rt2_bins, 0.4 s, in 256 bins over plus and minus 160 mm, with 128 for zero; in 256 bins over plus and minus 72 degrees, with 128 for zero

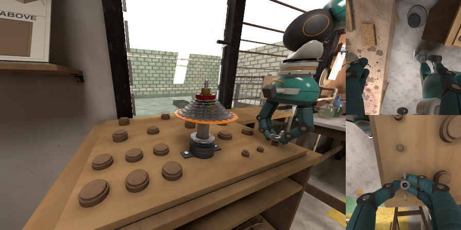R 289 -425 43, 1 0 -100, 99 -15 1, 10, tips 0 -13 145, 12 14 147, -12 14 146. L 301 367 361, 0 0 -100, 0 -100 0, 126, tips 0 75 145, 12 -74 147, -12 -74 147. Base. Head -30 16. Camera 180 -47 180, 83 -48 -27, -50 -87 0

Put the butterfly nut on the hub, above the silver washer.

0 128 128 141 128 128 128 255 128 128 128 128 127 128 128 128 128 128 128 128 128 128 128 0 128 128 128 128 128 128 128 128 128 128 128 128 128 128
